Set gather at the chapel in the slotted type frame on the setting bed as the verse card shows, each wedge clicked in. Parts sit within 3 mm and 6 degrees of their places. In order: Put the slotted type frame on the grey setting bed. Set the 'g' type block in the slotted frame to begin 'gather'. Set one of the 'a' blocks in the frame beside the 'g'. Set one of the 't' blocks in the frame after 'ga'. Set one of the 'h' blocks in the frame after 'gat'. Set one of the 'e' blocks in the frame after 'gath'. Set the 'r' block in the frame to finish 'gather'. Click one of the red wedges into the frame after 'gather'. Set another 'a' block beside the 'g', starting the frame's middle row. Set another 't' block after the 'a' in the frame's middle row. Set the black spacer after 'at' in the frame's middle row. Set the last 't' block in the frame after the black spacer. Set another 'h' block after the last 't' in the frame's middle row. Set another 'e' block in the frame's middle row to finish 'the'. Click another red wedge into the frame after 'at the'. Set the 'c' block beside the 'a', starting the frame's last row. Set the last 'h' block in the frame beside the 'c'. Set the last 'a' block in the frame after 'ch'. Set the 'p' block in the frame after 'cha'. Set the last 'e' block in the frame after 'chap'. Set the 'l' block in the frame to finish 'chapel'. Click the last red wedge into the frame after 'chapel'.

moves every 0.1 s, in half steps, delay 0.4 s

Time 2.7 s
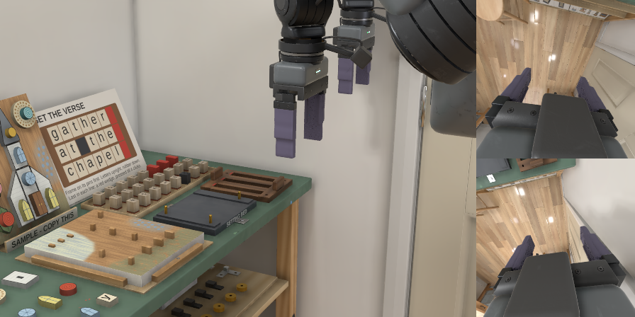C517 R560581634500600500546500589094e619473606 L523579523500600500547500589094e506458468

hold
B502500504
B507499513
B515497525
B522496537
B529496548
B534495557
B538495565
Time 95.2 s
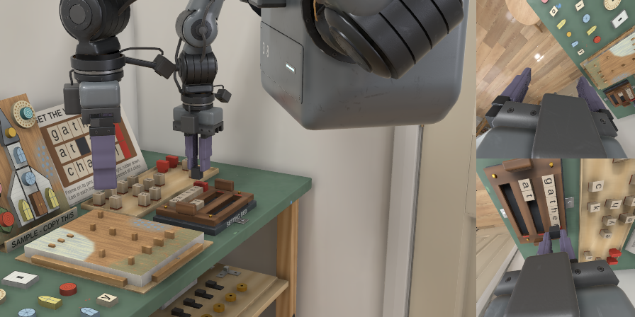C517 R480623624500600500410500544019e507483630 L455579490500600500481500598094e476458436

R502528496500502498500
R500520500
R500510500
hold
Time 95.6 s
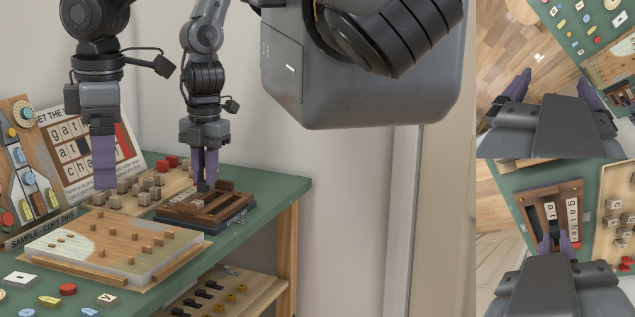C517 R483626613499600500411500546019e506486631 L455579490500600500481500598094e476458436

hold
hold
hold
hold
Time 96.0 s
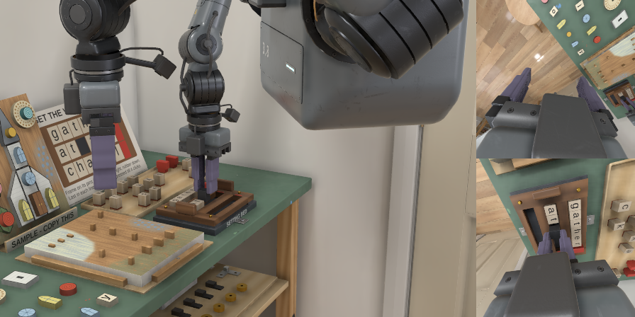C517 R483630613500600500412500547019e504490632 L455579490500600500481500598094e476458436

hold
R500502500
R498506500500498502500
R498508498
R498508496500500500500
R497510494
R497510494
R500510496
R500510498
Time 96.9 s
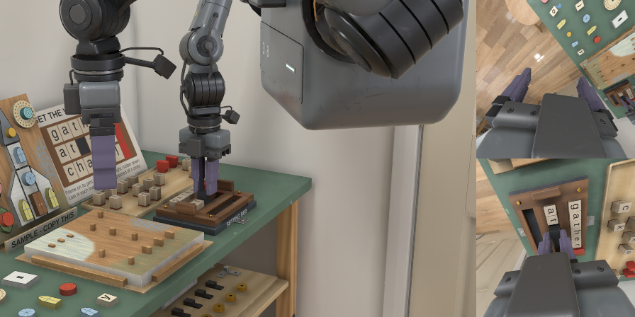C517 R483631613499600500411500546019e504491633 L455579490500600500481500598094e476458436

R498510498
R498506498
hold
R500502500500500500511
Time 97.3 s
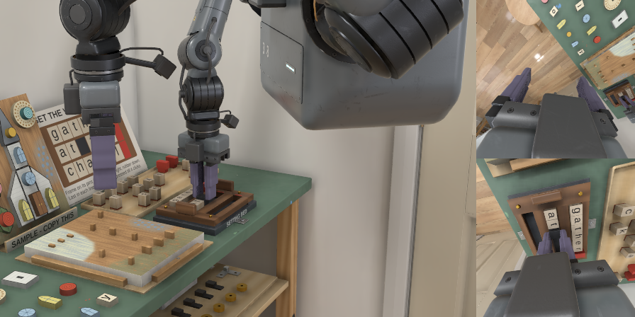C517 R482633612500600500411500546019e503494633 L455579490500600500481500598094e476458436

hold
hold
hold
hold
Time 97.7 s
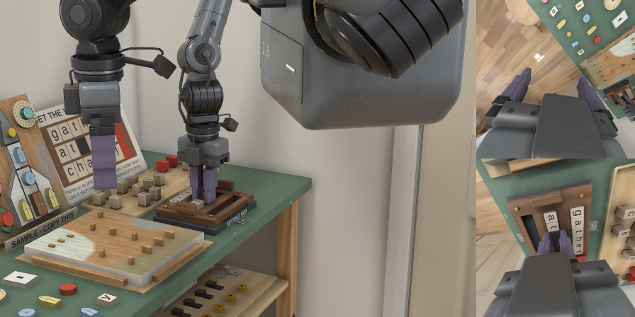C517 R482635611500600500411500546019e502495634 L455579490500600500481500598094e476458436

hold
hold
hold
R500486500
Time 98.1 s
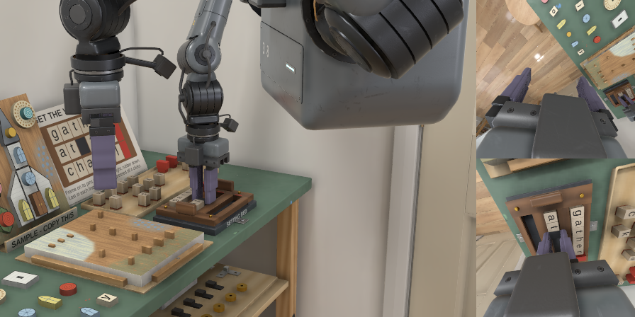C517 R482635611500600500411500546027e502496634 L455579490500600500481500598094e476458436

R498472500
R487466508
R474468517
R447480532
R425494547
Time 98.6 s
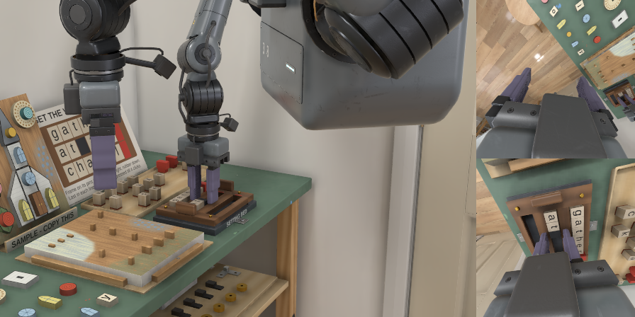C517 R482634611500600500411500546030e502495634 L455579490500600500481500598094e476458436

R410500553
R400500558500502500500
R398500560
R400500558
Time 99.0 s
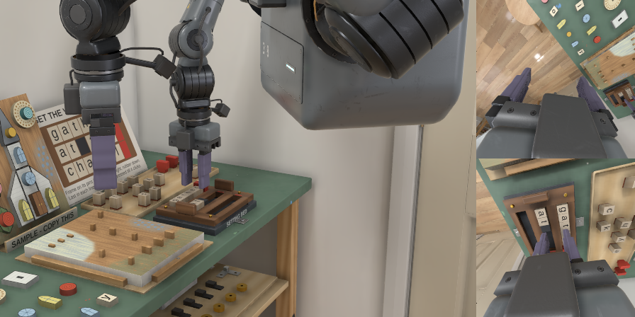C517 R475628615500600500411500546030e504490632 L455579490500600500481500598094e476458436

R406500555
R415502550
R440508535
R464516520
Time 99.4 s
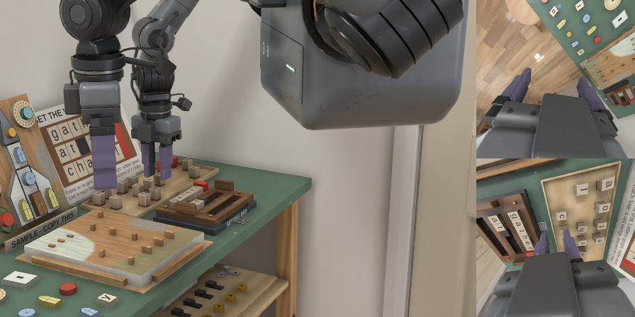C517 R454627628500600499412500547030e500498634 L455579490500600500481500598094e476458436

R485520510
R496520504
R500514502
R500508500
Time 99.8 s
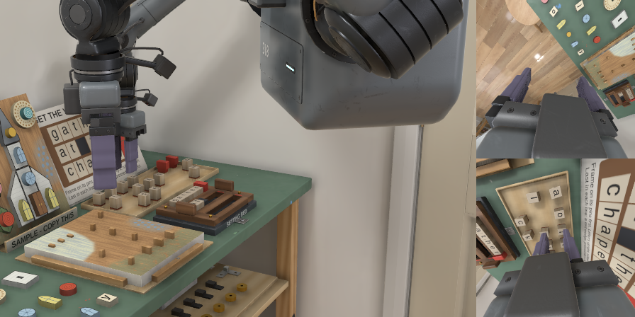C517 R436628639500600499412500547030e494512635 L455579490500600500481500598094e476458436

hold
hold
hold
R500508500
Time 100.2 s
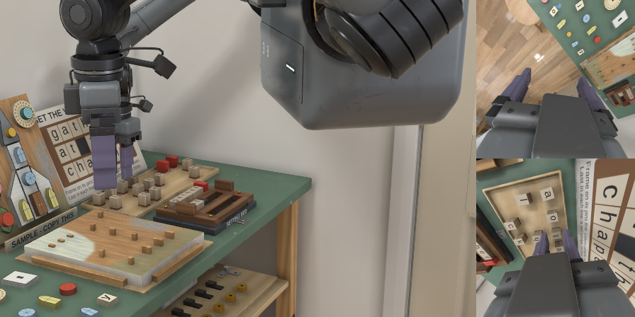C517 R434632640500600500412500547030e493517635 L455579490500600500481500598094e476458436

R500514498500498500500
R500518498
R500518500
R500516500
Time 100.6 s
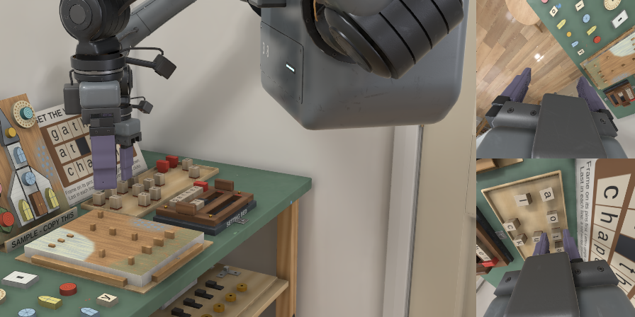C517 R434633640500600500412500547030e493517635 L455579490500600500481500598094e476458436

R500510500
hold
hold
R500500500500500500470
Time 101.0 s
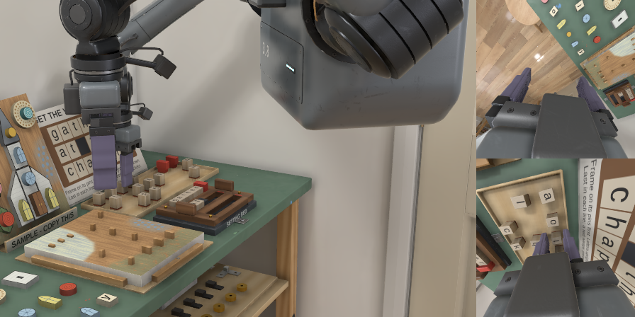C517 R434637640500600500411500546030e492520635 L455579490500600500481500598094e476458436

hold
R500502500
hold
hold
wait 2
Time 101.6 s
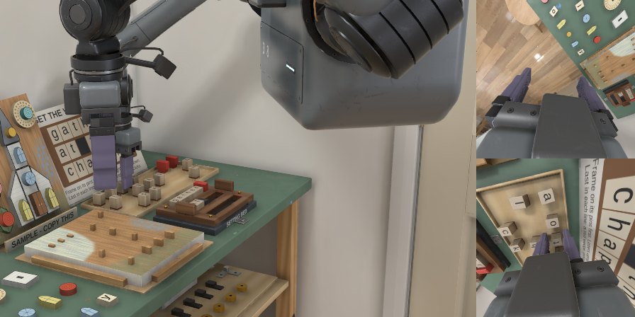C517 R434637640500600500411500546030e492521635 L455579490500600500481500598094e476458436

hold
R500486500
R500470500
R498452502
R500444500500498500500
R505450495500488500500
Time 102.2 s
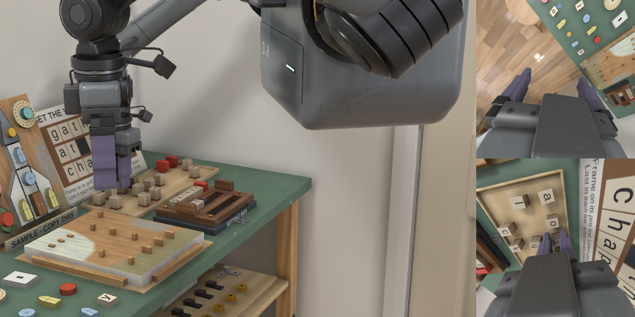C517 R434638640500600500411500546019e492521635 L455579490500600500481500598094e476458436

R515464492500474500500
R531482486500450498500
R542496481500426498500e514464498
R550500478500412500500e520458498
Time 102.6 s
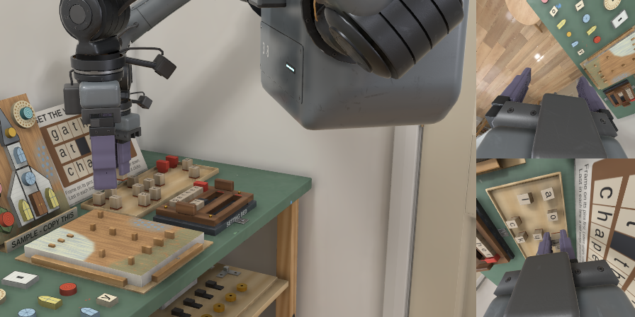C517 R434628640500600500411499546019e494514635 L455579490500600500481500598094e476458436

R554500476498406500500
R555500475498402500500
R555500475500402500500
R555500475500402500500
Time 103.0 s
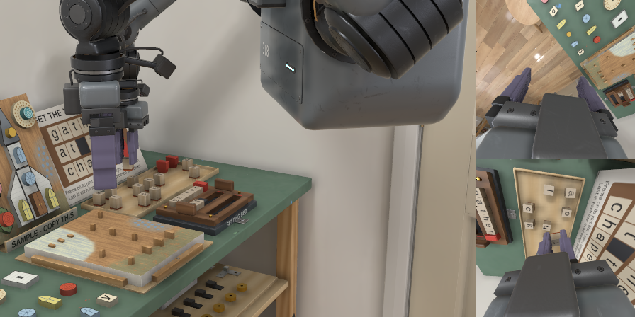C517 R440623637500600500400500510019e497505635 L455579490500600500481500598094e476458436

R555500475498402500500
R555500475498402500500
R555500475500402500500
R555500475500402500500
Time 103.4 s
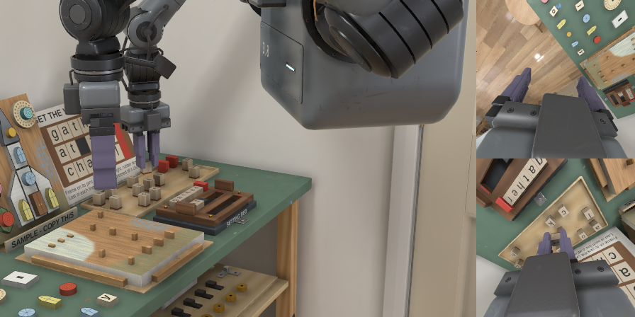C517 R452623631500600500420500440019e499495633 L455579490500600500481500598094e476458436

R555500475500402500500
R555500475500402500500
R554500476498404500500
R550500476498408500500
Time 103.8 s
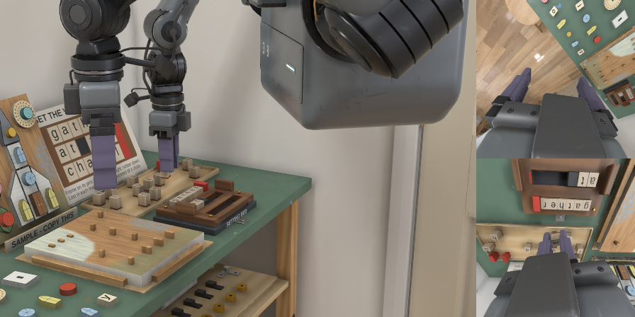C517 R465623626500600500484500401019e499487630 L455579490500600500481500598094e476458436

R546502480500418500500
R535510486500440500500
R519520492500464500500
R509526495500484500500
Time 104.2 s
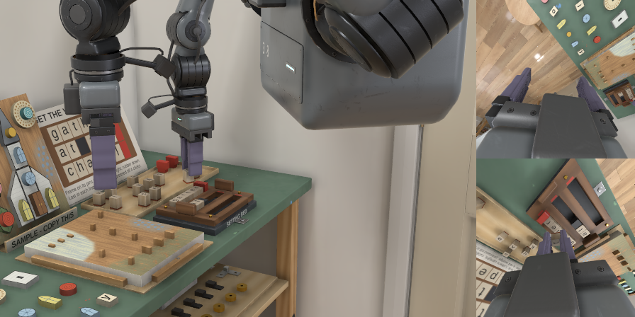C517 R477623620500600500556500417019e498481628 L455579490500600500481500598094e476458436

R504528498500494500500
R500520500
R498510500
hold
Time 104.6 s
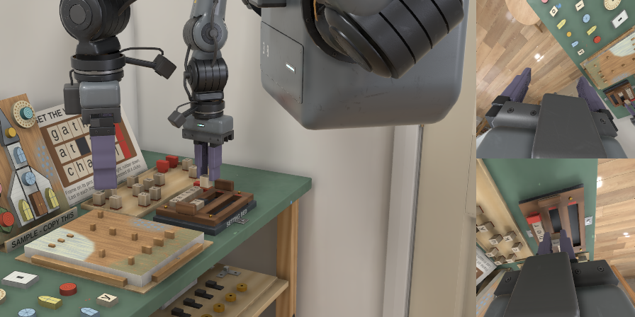C517 R485625617500600500587500451019e496481627 L455579490500600500481500598094e476458436

hold
hold
hold
hold
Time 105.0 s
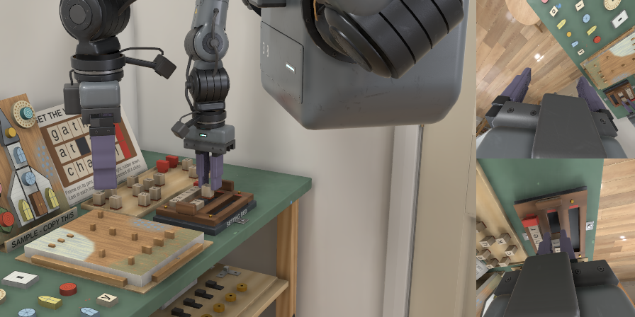C517 R485630617500600500589500454019e495486629 L455579490500600500481500598094e476458436

R500502500
R500504502
R500506500
R500508498
R498510496
R498510496
R500510496
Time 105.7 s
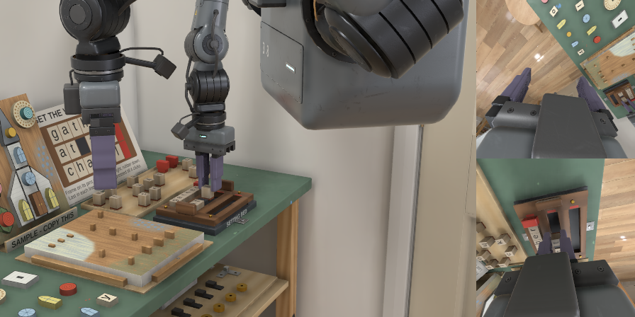C517 R485631617500600500588500453019e495486629 L455579490500600500481500598094e476458436

R500510498
R498510498
R498508496
R500506496
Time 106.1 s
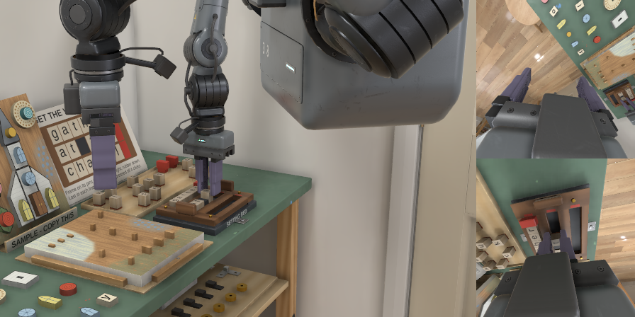C517 R485633616500600500588500453019e495489630 L455579490500600500481500598094e476458436

R500504498
R500502500500500500511
hold
hold
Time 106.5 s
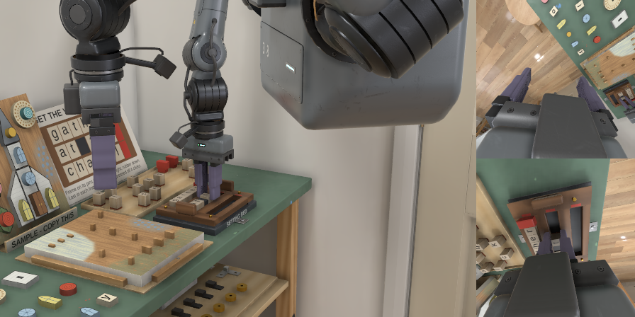C517 R484635615500600500588500453019e495491631 L455579490500600500481500598094e476458436

hold
hold
hold
hold
hold
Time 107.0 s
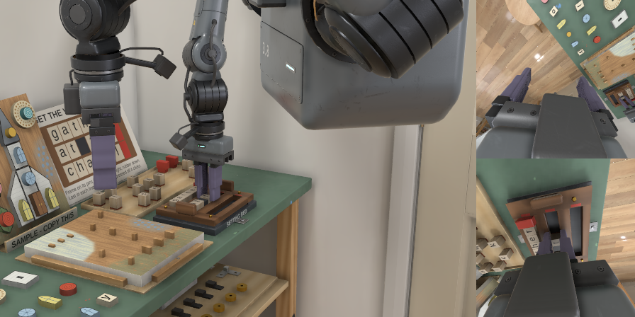C517 R484635615500600500588500453020e495492631 L455579490500600500481500598094e476458436

R500486500
R498472502
R496466515
R494468533
R491480559500502498500
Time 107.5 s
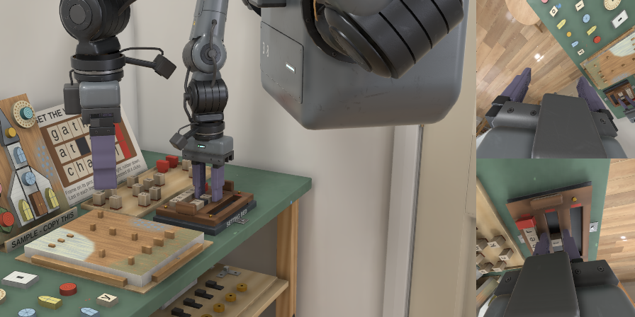C517 R484635615500600500588500453030e495492631 L455579490500600500481500598094e476458436

R486494586500504498500
R482500603500504500500
R479500611
R479500615500502500500
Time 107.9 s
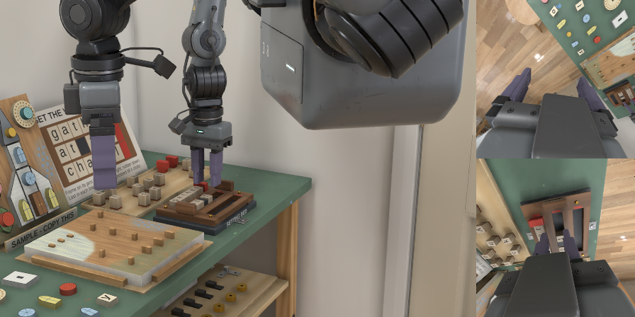C517 R483628620500600500588500453030e495484629 L455579490500600500481500598094e476458436

R481500613500504500500e505526511
R482500607
R483500595502504500500
R488508568
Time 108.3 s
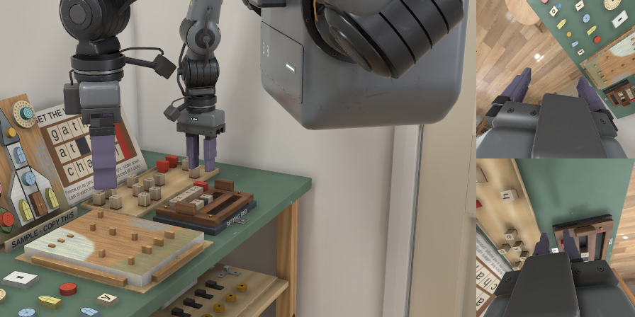C517 R479628644500600500587500451030e495484629 L455579490500600500481500598094e476458436

R493516541
R496520519
R498520504
R500514500
